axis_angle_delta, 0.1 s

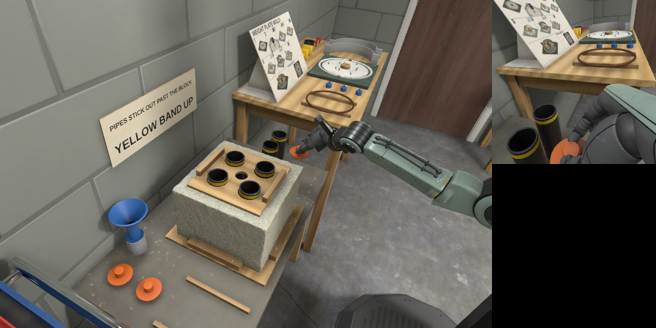R 610 -192 202, 64 3 -77, 4 -100 0, 7, tips 19 38 148, 21 75 150, 8 54 76, -13 50 68. Base. Camera 416 674 800, 33 -71 -62, -89 -46 6

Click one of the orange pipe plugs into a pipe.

position: 1.2 3.8 3.8; rotation: 0.08 -0.31 -0.95 1.0; gripper: 0.0; thumb: 0.4 3.3 -1.3; index: 0.5 -3.2 -1.4; middle: 0.0 0.0 0.0; ring: 0.0 0.0 -0.1
base: 0.0 0.0 0.0
